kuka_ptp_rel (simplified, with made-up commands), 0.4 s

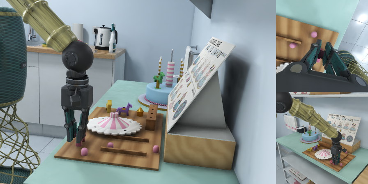R joints 154 39 -15 98 -35 -48 87, 649 -635 897, 0 0 -100, -100 9 0, 15. Torso joints 534. Base. Camera 852 -1409 1244, -4 97 -25, 100 6 8

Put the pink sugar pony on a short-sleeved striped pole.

PTP_REL {A1 1.04, A2 -0.55, A3 -0.21, A4 -0.10, A5 0.57, A6 -1.11, A7 -0.33}
GRIP(0.0)
